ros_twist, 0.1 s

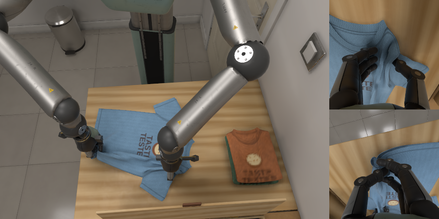R 557 -111 64, 0 -1 -100, -100 -9 0, 0, tips 0 1 140, 23 -7 141, 0 16 149, -23 -6 141. L 571 194 19, 0 0 -100, 100 8 0, 31, tips 0 26 145, 23 -23 147, 0 -23 147, -23 -23 146. Base. Camera 791 221 925, -46 -9 -88, -16 99 -2

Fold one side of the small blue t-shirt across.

right_twist: {linear: {x: 0.000, y: 0.000, z: 0.000}, angular: {x: 0.00, y: 0.00, z: 0.00}}
right_gripper: {position: 0.000}
right_thumb: {thumb_x: 0.000, thumb_y: 0.000, thumb_z: 0.000}
right_index: {index_x: 0.000, index_y: 0.000, index_z: 0.000}
right_middle: {middle_x: 0.000, middle_y: 0.000, middle_z: 0.000}
right_ring: {ring_x: 0.000, ring_y: -0.010, ring_z: 0.002}
left_twist: {linear: {x: 0.000, y: 0.000, z: 0.000}, angular: {x: 0.00, y: 0.00, z: 0.00}}
left_gripper: {position: 0.023}
left_thumb: {thumb_x: 0.000, thumb_y: -0.012, thumb_z: 0.000}
left_index: {index_x: 0.000, index_y: 0.013, index_z: 0.000}
left_middle: {middle_x: 0.000, middle_y: 0.013, middle_z: 0.000}
left_ring: {ring_x: 0.000, ring_y: 0.013, ring_z: 0.000}
cmd_vel: {linear: {x: 0.000, y: 0.000}, angular: {z: 0.00}}
